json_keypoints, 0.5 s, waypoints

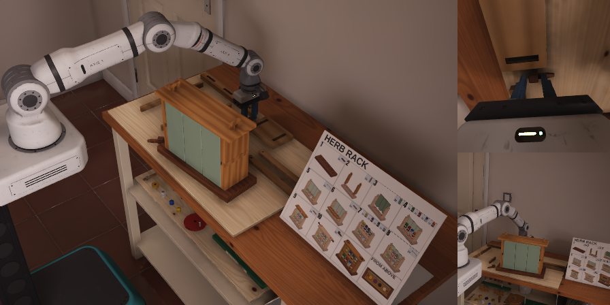R 758 -136 37, 0 -1 -100, -100 2 0, 30. Base. Camera -328 -1443 1310, 46 61 -65, 80 -61 0
{"arm": {"points": [758.6, -135.7, 157.4, 783.5, -137.0, 37.4, 733.5, -136.0, 37.5]}, "base": [0.0, 0.0, 0.000]}

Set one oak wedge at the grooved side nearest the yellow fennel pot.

{"arm": {"points": [757.7, -136.1, 156.0, 767.8, -137.1, 36.0, 747.8, -136.7, 36.0]}, "base": [0.1, 0.0, 0.000]}
